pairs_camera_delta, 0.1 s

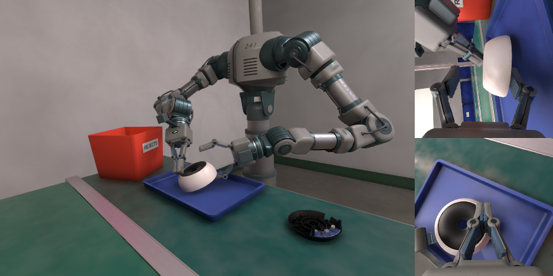R -83 88 615, 4 86 -51, -93 22 30, 0. L -3 72 625, -96 29 4, 29 94 19, 78. Camera 264, -6 -98 -19

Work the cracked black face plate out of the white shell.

R: position x=+0 y=+4 z=+2 rotation rx=+0.4 ry=+0.1 rz=-0.1 | L: position x=+6 y=-1 z=-2 rotation rx=-0.2 ry=-1.4 rz=-0.7
